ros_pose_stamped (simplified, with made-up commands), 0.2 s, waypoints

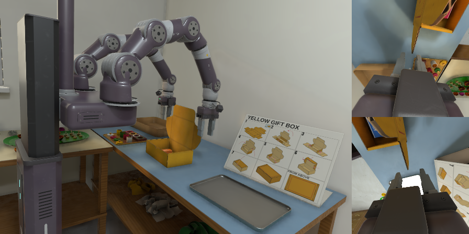R 499 -183 179, -1 1 -100, 99 -11 -1, 50. L 539 181 180, -2 1 -100, -99 12 3, 29. Base. Camera -280 -881 435, 64 75 -18, 77 -63 9
right_pose: {position: {x: 0.4987, y: -0.1832, z: 0.1786}, orientation: {x: -0.745, y: -0.667, z: 0.002, w: 0.008}}
right_gripper: {position: 0.0498}
left_pose: {position: {x: 0.5392, y: 0.1813, z: 0.1798}, orientation: {x: 0.662, y: -0.750, z: -0.013, w: 0.005}}
left_gripper: {position: 0.0288}
base: {forward: 0.0000, left: 0.0000, turn_left: 0.000}

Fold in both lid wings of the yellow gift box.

right_pose: {position: {x: 0.4984, y: -0.1799, z: 0.1788}, orientation: {x: -0.748, y: -0.664, z: 0.003, w: 0.004}}
right_gripper: {position: 0.0468}
left_pose: {position: {x: 0.5386, y: 0.1815, z: 0.1804}, orientation: {x: 0.662, y: -0.750, z: -0.012, w: 0.005}}
